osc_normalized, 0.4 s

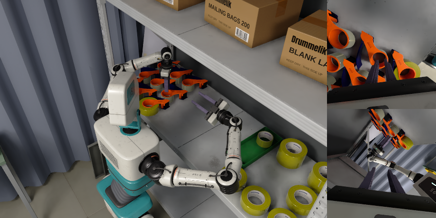R 451 -64 281, 0 100 0, -82 0 -57, 46. L 533 291 97, -1 0 -100, -79 -62 1, 20. Base. Camera -441 -936 1301, 46 60 -66, 78 -63 -3

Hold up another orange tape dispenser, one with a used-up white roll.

[0.000, 0.000, 0.000, 0.000, 0.000, 0.000, 0.29, 0.057, 0.055, -0.002, -0.002, 0.000, 0.023, 0.69, 0.000, 0.000, 0.000]
